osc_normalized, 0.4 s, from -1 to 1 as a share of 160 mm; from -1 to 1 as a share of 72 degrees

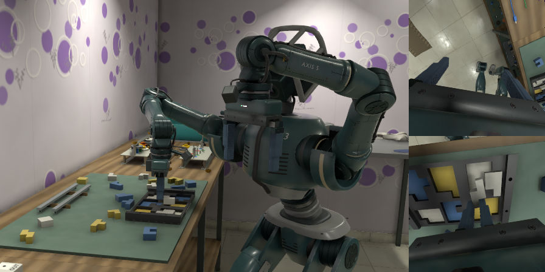R 342 -226 74, 0 -1 -100, 66 75 -1, 12. L 501 292 306, 0 0 -100, 0 -100 0, 110. Base. Camera 1152 890 499, -65 -74 -17, -75 66 3

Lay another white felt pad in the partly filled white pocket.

[-0.064, 0.006, -0.052, -0.002, 0.001, -0.077, 0.81, 0.000, 0.000, 0.000, 0.000, 0.000, 0.000, -1.00, 0.000, 0.000, 0.000]
